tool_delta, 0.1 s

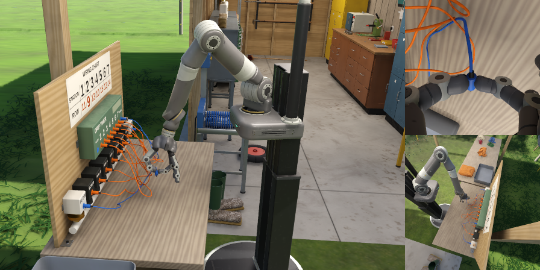R -187 858 1641, -27 94 -22, 94 30 15, 6, tips 0 -17 158, 30 95 176, 0 12 161, -30 95 176. Base. Camera 1005, 1 38 93, 100 -3 0

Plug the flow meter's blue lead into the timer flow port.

R496480492510508522494t500521485i500501500m500467473r500500500 B500500500
